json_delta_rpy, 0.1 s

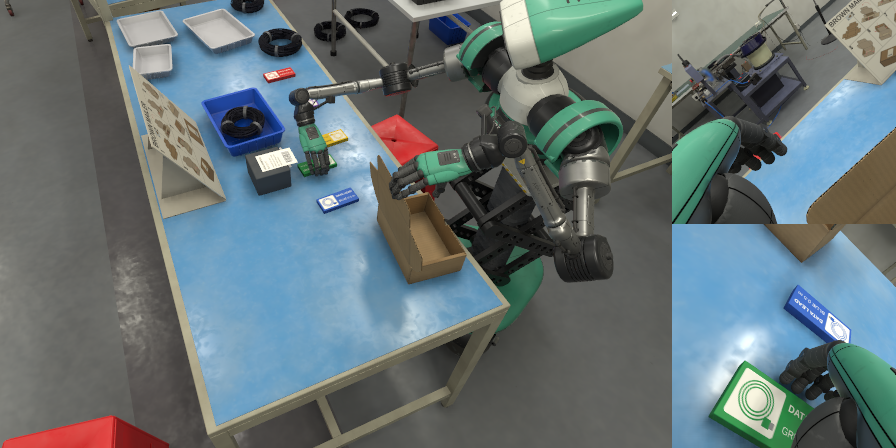R 593 -246 764, 0 0 -100, -16 99 0, 70, tips 16 5 124, 21 90 126, 4 88 125, -13 89 121, -28 90 109. L 515 241 1090, 23 -16 -96, -93 25 -26, 83, tips 15 3 124, 21 -96 126, 4 -96 125, -13 -96 122, -28 -97 106. Base. Camera 904 855 1794, -21 -61 -76, -95 31 1

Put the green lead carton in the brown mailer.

{"right": {"grip": 0.57, "thumb": {"thumb_x": 0.0, "thumb_y": 4.8, "thumb_z": 0.0}, "index": {"index_x": 0.0, "index_y": -5.2, "index_z": 0.0}, "middle": {"middle_x": 0.0, "middle_y": -5.2, "middle_z": 0.0}, "ring": {"ring_x": 0.0, "ring_y": -6.0, "ring_z": 0.0}, "little": {"little_x": -0.1, "little_y": -5.9, "little_z": 0.0}}}
